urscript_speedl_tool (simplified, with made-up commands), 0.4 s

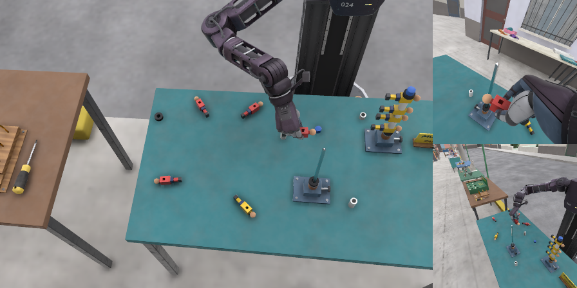R 150 1116 598, 39 92 0, -1 0 -100, 8, tips 13 25 104, 13 53 105, 6 38 52, -9 36 47, -18 35 43. Base. Camera 1394, -7 89 45, 100 8 0

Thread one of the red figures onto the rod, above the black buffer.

speedl(in_tool([0.064, 0.145, -0.113, -0.07, 0.00, 0.16]), a=5)
rq_move(255)
set_thumb([0.000, 0.000, 0.000])
set_index([0.000, 0.000, 0.000])
set_middle([0.000, 0.000, 0.000])
set_ring([0.000, 0.000, 0.000])
set_little([0.000, 0.000, 0.000])
set_base([0.000, 0.000, 0.000])
